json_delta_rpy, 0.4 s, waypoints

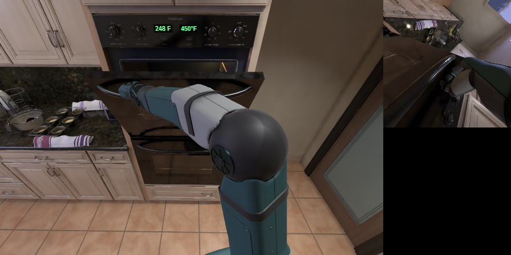R 709 208 655, 95 -29 -13, 28 96 -10, 0, tips 13 43 122, 22 50 126, 4 50 125. Base. Head -15 38. Camera 22 152 945, 76 -20 -62, -26 -97 0

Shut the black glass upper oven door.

{"arm": {"position": {"x": 82.1, "y": -40.2, "z": 36.0}, "rotation": {"roll": 0.9, "pitch": -1.7, "yaw": -5.1}, "thumb": {"thumb_x": 1.0, "thumb_y": 0.0, "thumb_z": 0.1}, "index": {"index_x": -0.8, "index_y": -1.9, "index_z": -1.0}, "middle": {"middle_x": 0.2, "middle_y": -0.9, "middle_z": -0.2}}, "base": {"forward": 0.1, "left": 0.0, "turn_left": 0.0}, "head": {"pan": 0.6, "tilt": -0.2}}
